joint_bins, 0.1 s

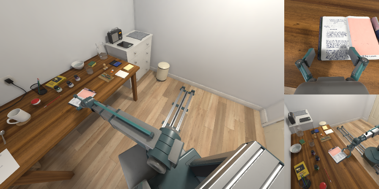R joints -29 80 82 82 11 -30 161, 730 396 20, 62 45 -64, 63 -78 7, 96. Torso joints 537. Base. Camera 22 133 771, 55 -30 -77, -48 -88 0

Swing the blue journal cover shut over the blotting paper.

128 128 128 128 128 128 128 255 128 128 128 128
